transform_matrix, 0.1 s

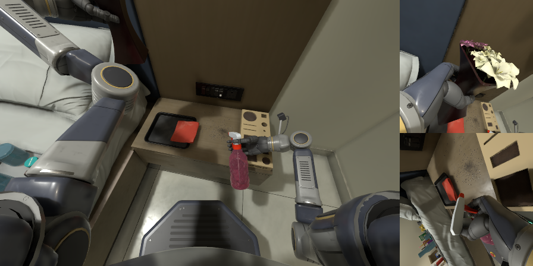R 421 -136 140, -10 99 10, 45 14 -88, 37, tips 18 26 123, 20 80 125, 4 75 125, -12 75 122, -26 83 109. L 622 235 509, 3 -91 -42, -100 -3 -1, 45, tips 15 -19 124, 21 -79 125, 4 -79 125, -13 -79 121, -28 -79 109. Base. Head 0 54. Camera 106 0 652, 58 0 -82, 0 -100 0
right matrix: 0.885 0.453 -0.103 0.421 0.044 0.141 0.989 -0.136 0.463 -0.880 0.105 0.140; gripper: 0.037; thumb: 0.018 0.026 0.123; index: 0.020 0.080 0.125; middle: 0.004 0.075 0.125; ring: -0.012 0.075 0.122; little: -0.026 0.083 0.109
left matrix: 0.006 -1.000 0.025 0.622 -0.423 -0.025 -0.906 0.235 0.906 -0.005 -0.423 0.509; gripper: 0.045; thumb: 0.015 -0.019 0.124; index: 0.021 -0.079 0.125; middle: 0.004 -0.079 0.125; ring: -0.013 -0.079 0.121; little: -0.028 -0.079 0.109
base: 0.000 0.000 0.000
head: -0.001 0.950

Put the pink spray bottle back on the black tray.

right matrix: 0.890 0.444 -0.102 0.422 0.045 0.138 0.989 -0.136 0.454 -0.885 0.103 0.186; gripper: 0.022; thumb: 0.019 0.044 0.118; index: 0.020 0.071 0.124; middle: 0.004 0.067 0.123; little: -0.028 0.079 0.110
left matrix: 0.006 -1.000 0.026 0.622 -0.422 -0.026 -0.906 0.236 0.906 -0.006 -0.422 0.511; gripper: 0.030; thumb: 0.019 -0.064 0.105; index: 0.020 -0.051 0.119; middle: 0.004 -0.066 0.122; ring: -0.012 -0.074 0.121; little: -0.027 -0.077 0.109
